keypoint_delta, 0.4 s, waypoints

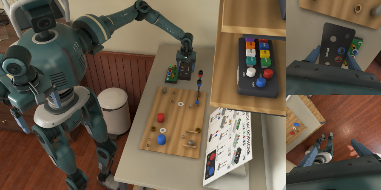R -339 619 567, 0 100 0, -60 0 -80, 110. L 193 1072 1314, 1 100 0, -97 0 22, 76. Base. Camera 1152, -4 69 72, 100 6 0

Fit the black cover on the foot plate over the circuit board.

R500500500 L440505533510499497485500503 B500500500
